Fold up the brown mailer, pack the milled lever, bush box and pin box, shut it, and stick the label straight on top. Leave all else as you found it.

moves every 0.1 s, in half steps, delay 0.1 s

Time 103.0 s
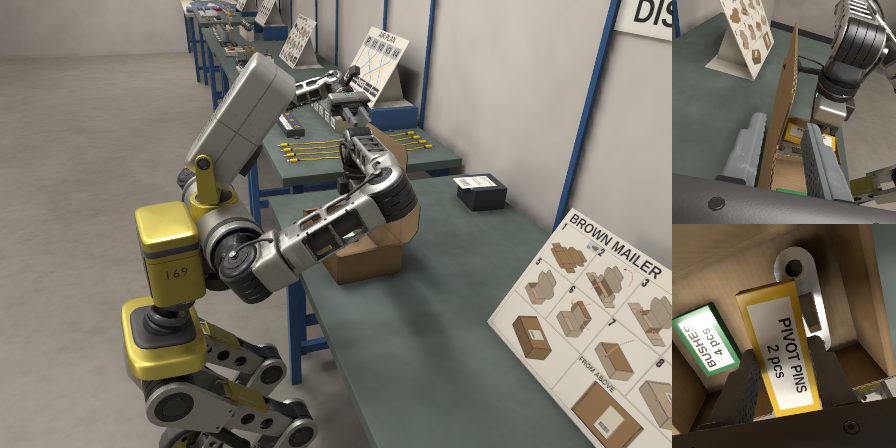C529 R511653529500600499526499403039e523597456 L517604577534529411407498464031e431611614

R490558535502484500500
R495570517500492498500
R499572506
R500568500
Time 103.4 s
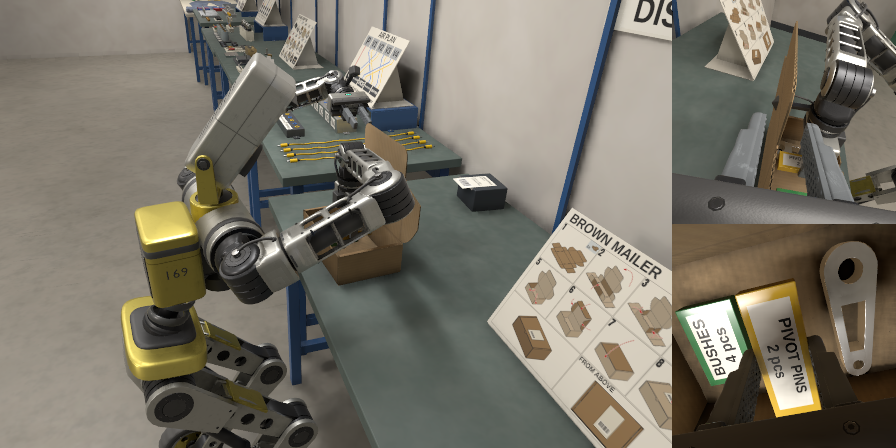C529 R509666536500600499537499407039e523603466 L517604577534529411407498464031e431611614

R500556498
R500542500502500500510
R500522500
hold
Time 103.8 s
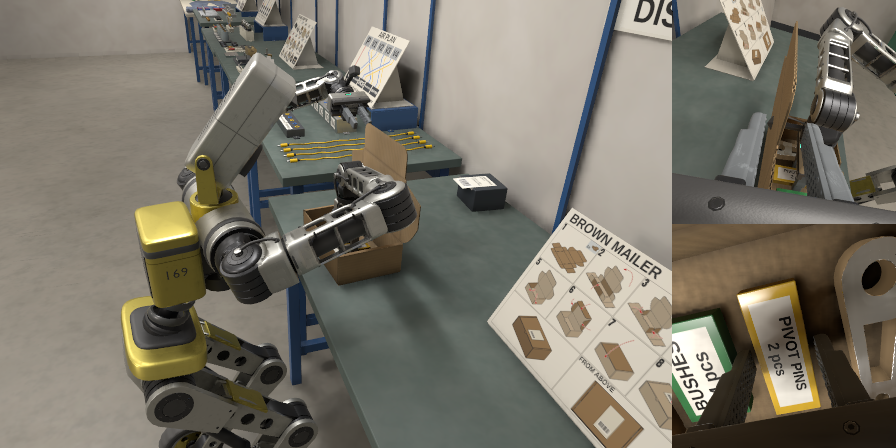C529 R509677536500600500537500407049e525609467 L517604577534529411407498464031e431611614

hold
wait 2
R500454500e490472496
R502412498500502500500
R503402492502506500500
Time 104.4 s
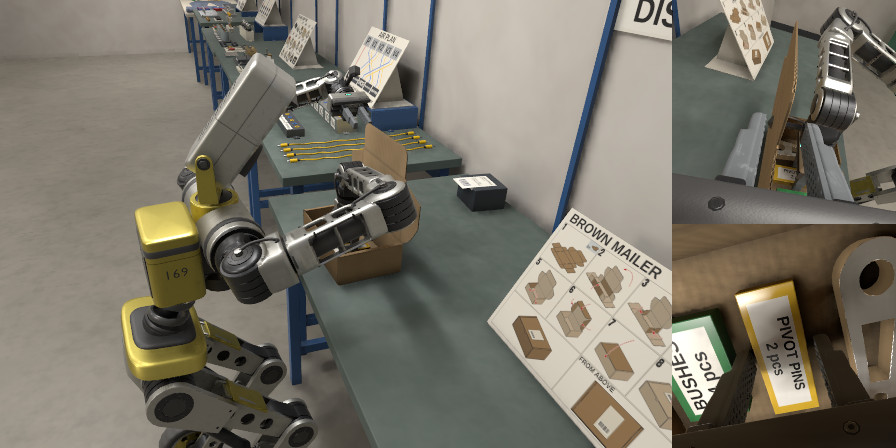C529 R509674536500600500537500407049e525607467 L517604577534529411407498464031e431611614

R505416481504512499512
R511434461509526495500
R518452444513540494500
R525470427517552493500e495472400
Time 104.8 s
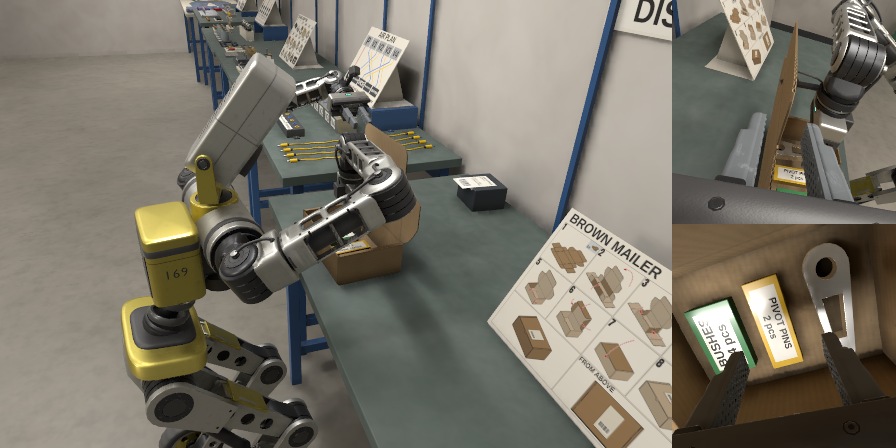C529 R510655532502600504526504404061e523598458 L517604577534529411407498464031e431611614

R527482415520562491500
R527486411521564493500
R528486409525562496500 L501500496
R528486409527562496500 L508508477
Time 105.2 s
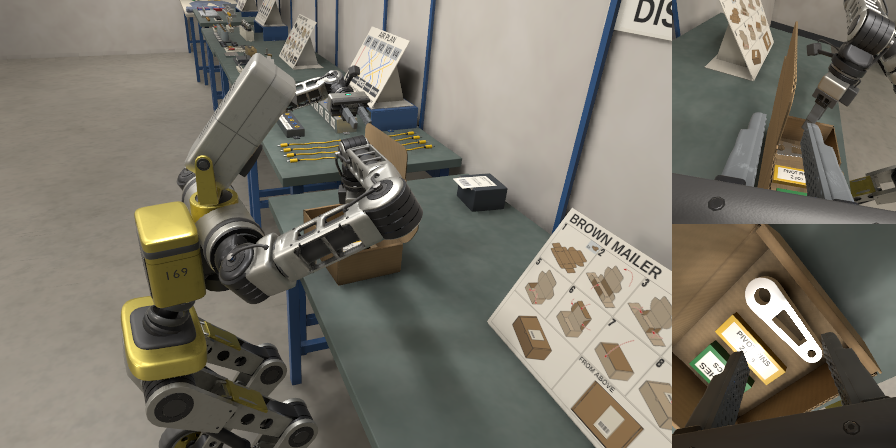C529 R516650514513598517483519403061e521594434 L517604577534529411407498464031e431611614

R527486411529562499500e464526378 L513514458
R527486411530562501500e457540381 L519516450
R529486410530560503500e450556386 L516516452500500500469
R531488410532558503500 L509510469
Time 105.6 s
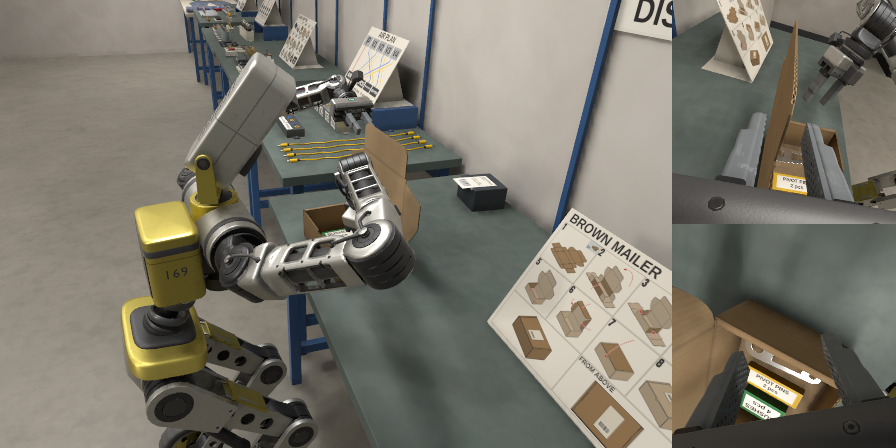C529 R522646494525592530442539428061e514601406 L520606569534529411407498464031e432611614

R533486412534558506500 L500504490503500494500
R538484419537556508500 L483502493514500466500
R544484432539556509500 L466506488525500433500
R543482473541554511500 L458512485532500420500
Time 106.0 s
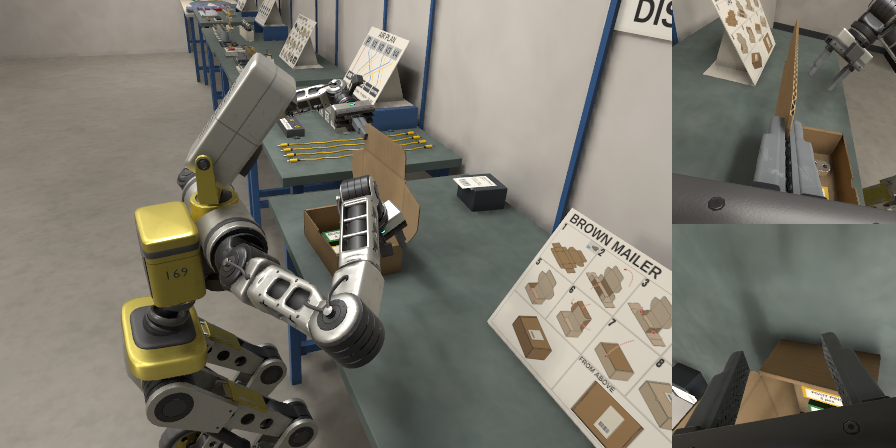C529 R530643475536584540417549472061e501620385 L519607564538529412407510464002e429612615

R544480516542550513500 L460516487532500416500
R553478544544548516500 L466522488534500417500
R563476557548546518500 L467526488534500417500
R569476562550542519500 L471530491534500417500
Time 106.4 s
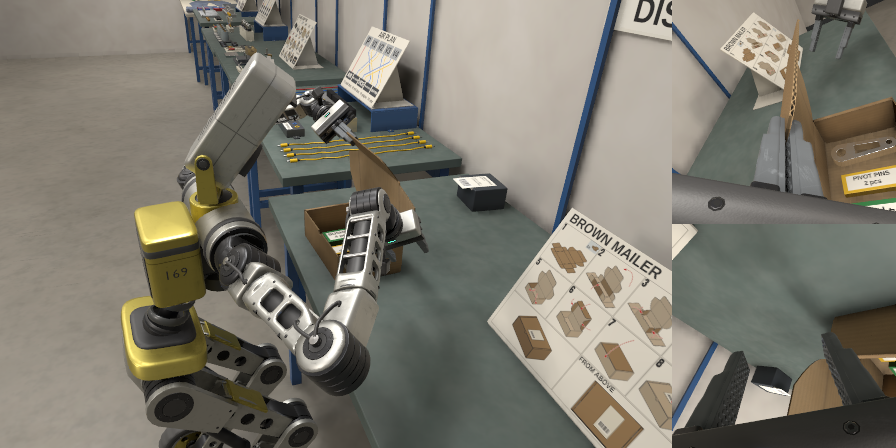C529 R540639475546573550411541522061e498624382 L510610561554521418433569473002e414621619

R569476562550542519500e530464529 L475530492534500419500
R565476560548540518500 L483530495531500422500
R559476557546536518500 L489530496531500426500
R540486539533524512500 L494528499530500428500
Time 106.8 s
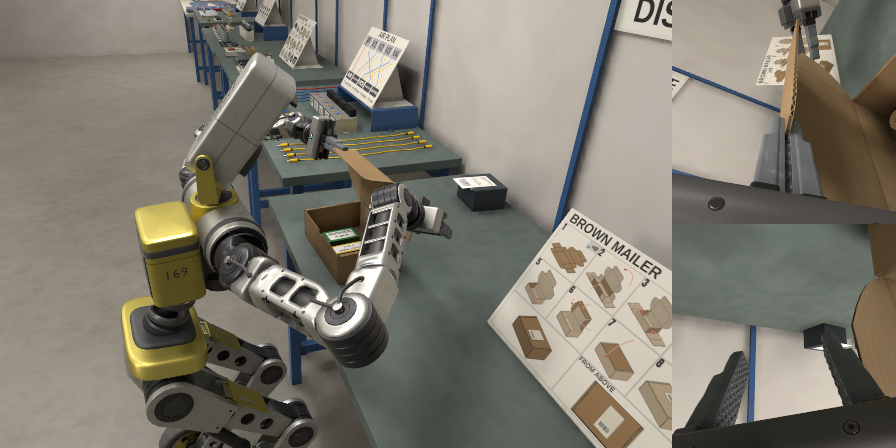C529 R555633488554560559421513559061e505617389 L505616559562504421487599494002e403631620

R517492517513510504500 L502528502530500428500e498528500
R504496503 L508526503531500424500e514528500
R500500500 L513526504532500420500
L513518504524498443500
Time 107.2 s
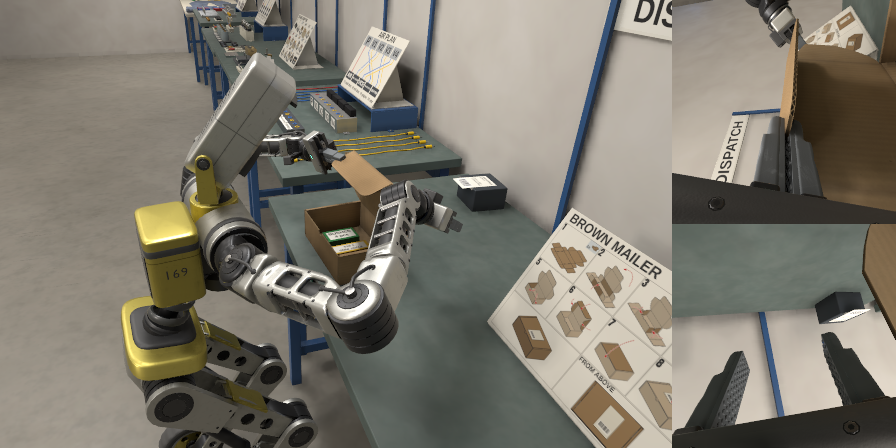C529 R560631493557555561427499569061e508615392 L505622559559487420541590516002e403638619

L508500503503498494500
L502488500488498534500
L500484500484500546500
L504480501481500552500
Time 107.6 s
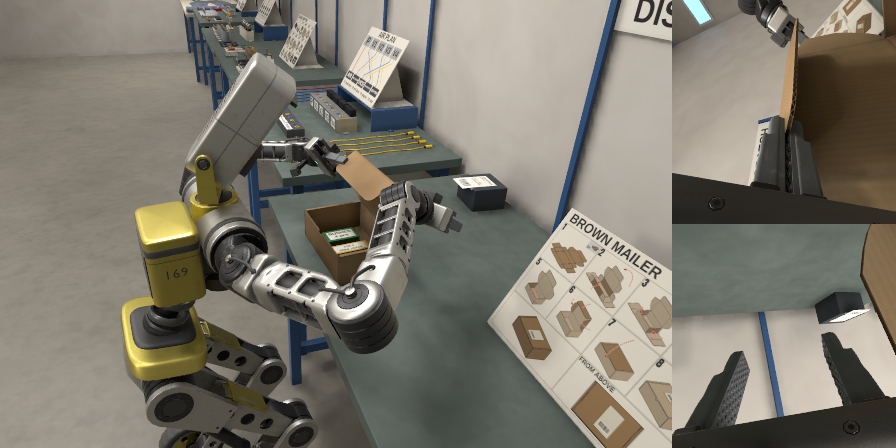C529 R560631493557555561427499569061e508615392 L506623559558484420550584520002e405639620

L508476503475500563500
L511472506472500570500
L517470507471500574500
L521470508471500576528
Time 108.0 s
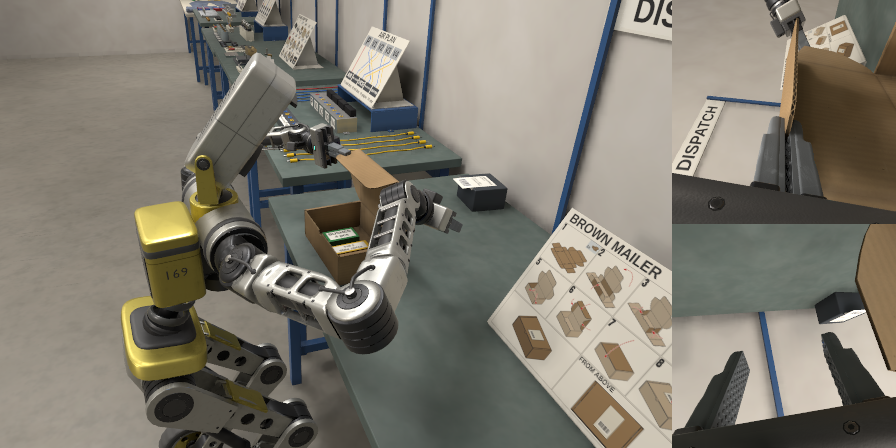C529 R560632493557555561427499569061e508615392 L508618560562498422506600502002e405633620

L515478507478500557500e525460498
L506492503489500527500
hold
hold
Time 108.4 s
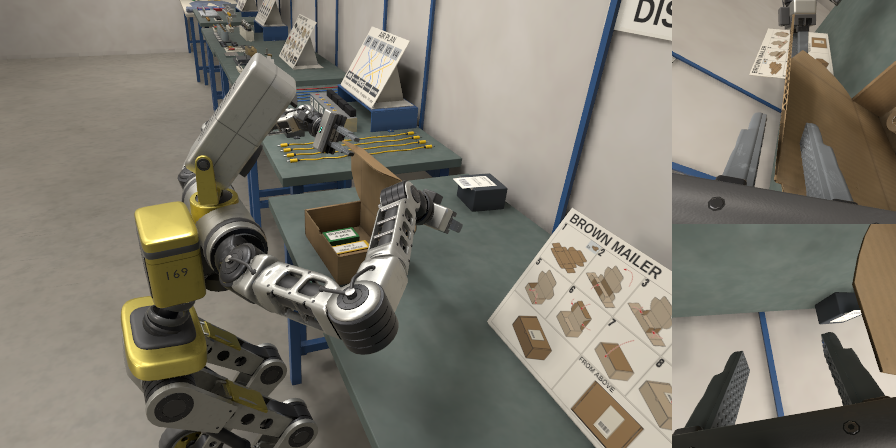C529 R560632493557555561427499569061e508615392 L511614561560511421466593487030e409625620

hold
R495498495503502492500 L474494532
R489496492506502487500 L455484561503498496531
R491496494504502490500 L471454554521494485500
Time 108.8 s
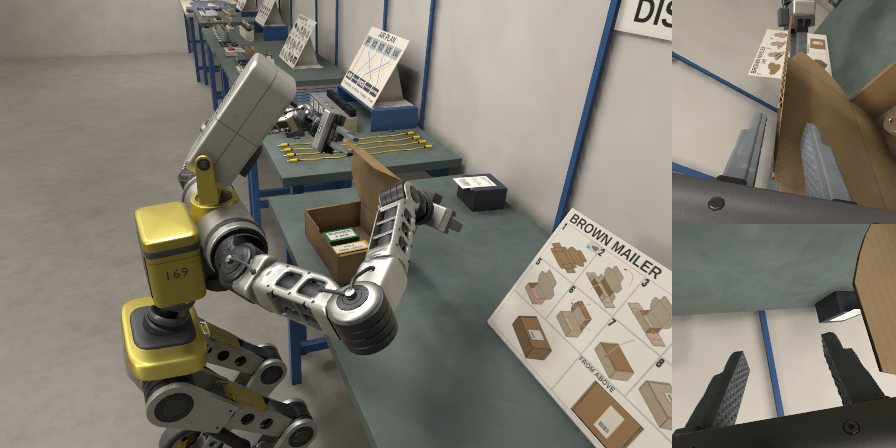C529 R560631493559553561428500569061e508616391 L509613564560511421466593487030e407626620

R498498498 L499424532541490476500
L512412526549486472500
L513418533552486470500
L518436548552488470500
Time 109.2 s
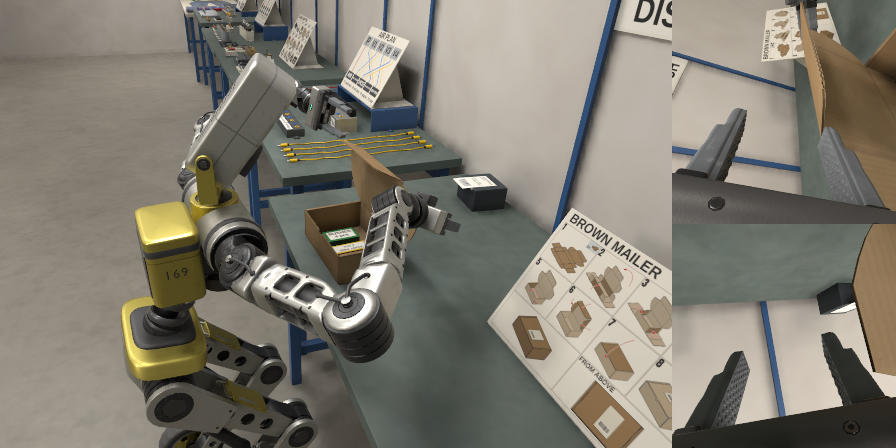C529 R559631492562549562428502570061e507617390 L506599573568520429481598510061e405622619

L524458561553488473500
L528482574555490475500
L530504576556492479500e511482496
L526536561558492481500
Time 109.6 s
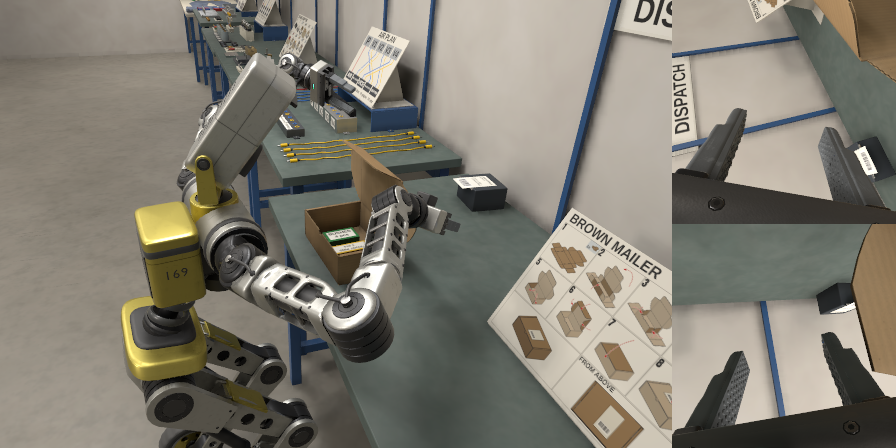C529 R558631492562549562428502570061e507617390 L511589586579530446499588548061e410616618

L518564539560494484500
L510586526559496488500
L505594519561498490500
L506598515562500494500
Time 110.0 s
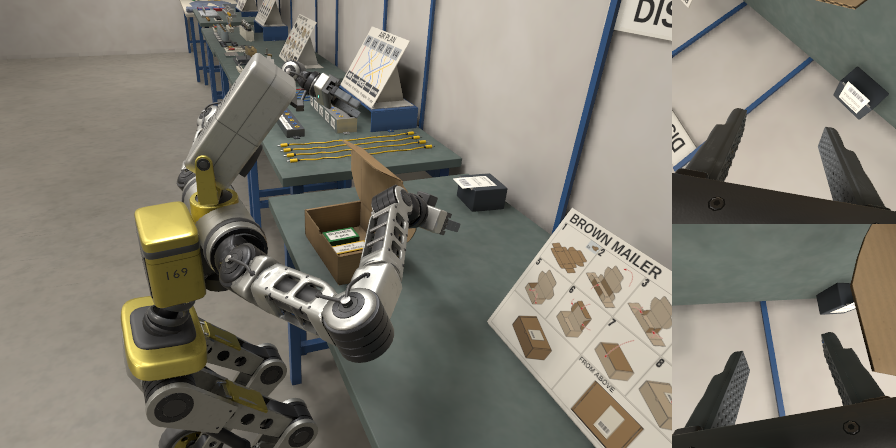C529 R559631492562549562428502570061e507617390 L515602597585541466506557582061e407617618

L506598513561500496500
L506598513561500496500
L504592515555500497500
L503556509535500500500
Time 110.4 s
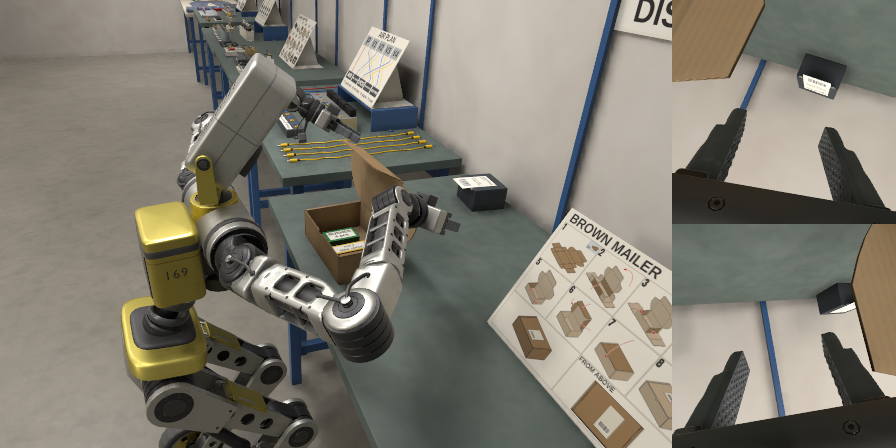C529 R559631492562549562428502570061e507617390 L517624600587548487507513599061e402623619

hold
hold
hold
R488500510 L498500486
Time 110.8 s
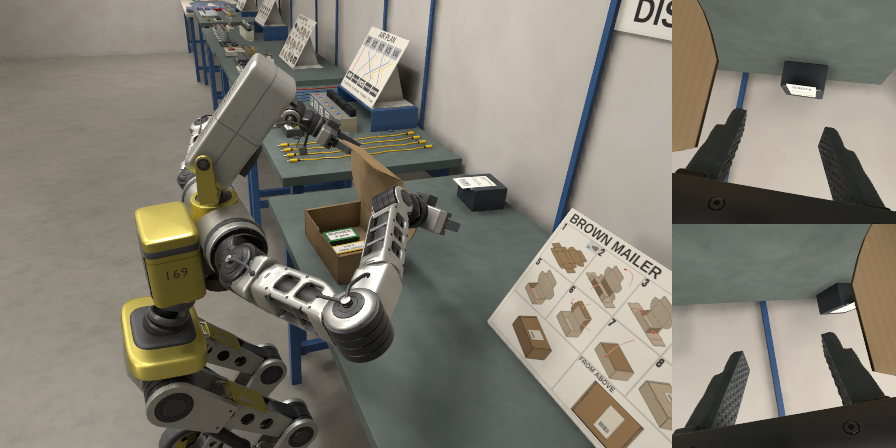C529 R559631492562549562428502570061e507617390 L517631601587549495507497600061e402624619

R478500521 L497500471500500498500
R479500515503500494500 L492498476503500494500
R481500503504500489500 L486498485504500490500
R474500500504498489500 L481498483504500489500
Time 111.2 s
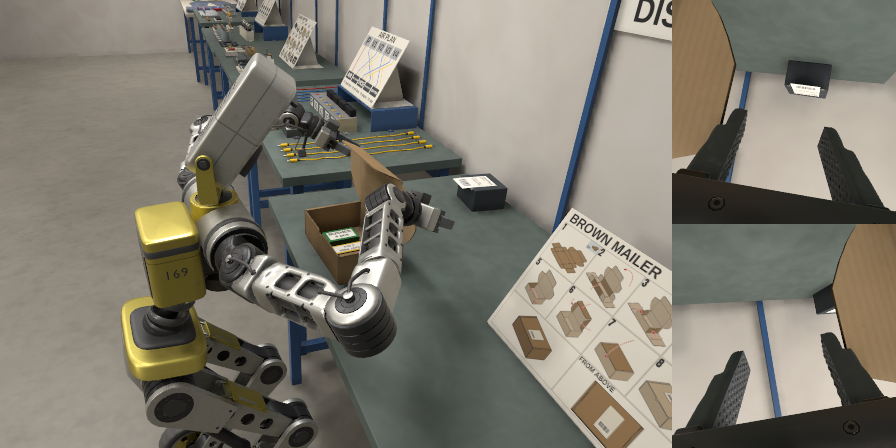C529 R556631495563548562429503570060e507617391 L516631598588548496507497600060e401625619

R468502499503498492500 L477500478502500490500
R467504501500498498500 L478502476500502498500
R471506501497500506500 L482504477497502506500
R472506507494500509500 L484504475496500510500
